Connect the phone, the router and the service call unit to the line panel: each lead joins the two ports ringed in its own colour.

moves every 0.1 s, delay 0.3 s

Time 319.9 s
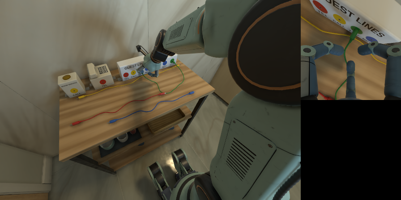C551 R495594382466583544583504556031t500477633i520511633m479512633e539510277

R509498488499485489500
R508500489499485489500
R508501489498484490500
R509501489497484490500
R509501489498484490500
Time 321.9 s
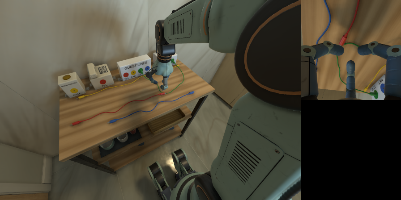C551 R515597356499600502468498595031t500477633i520511633m480512632e540509276

hold
hold
R500506499500498500500
R500514497500496500500
R500523497500495500500
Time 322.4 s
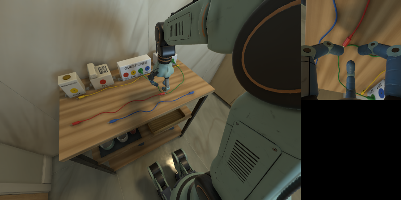C551 R516598356499600500465500594031t500477633i520511633m480512632e540510276

R499529497500495500500
R499526498
R500517498500499500500
R503507495
R505502491
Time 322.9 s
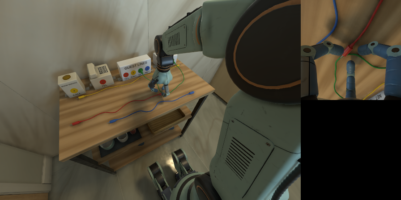C551 R515611354499600500458500591031t500477633i520511633m480512632e539511279

R505500490
R504500490
R503500494
R501500498
R499502502
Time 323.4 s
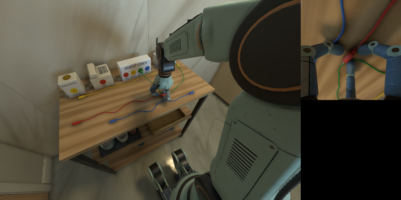C551 R517612350499600500458500591031t500477633i520511633m480512632e540510276

R498504504
R498504503
hold
Rm500504503
hold
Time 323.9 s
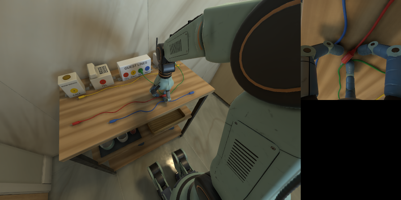C551 R517613351499600500458500591029t500477633i520511633m480509631e539510277

Rt500504500i495498500m504502503
Rt500505500m504501502
Ri495498500
Rt500504500i495497500m499503501
Rt500503500i496497500
Rt500504500i496497500
R500502500t500499500i499499500
